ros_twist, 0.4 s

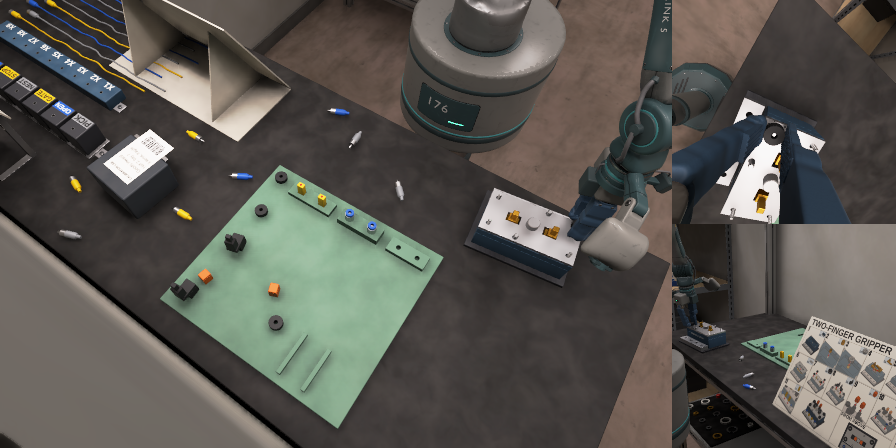R 398 346 84, 13 3 -99, 96 24 13, 23. Base. Camera 948 195 810, -41 -27 -87, -53 85 -1

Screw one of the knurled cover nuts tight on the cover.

twist: {linear: {x: -0.001, y: -0.014, z: 0.000}, angular: {x: 0.01, y: 0.01, z: -1.11}}
gripper: {position: 0.038}
cmd_vel: {linear: {x: 0.000, y: 0.000}, angular: {z: 0.000}}
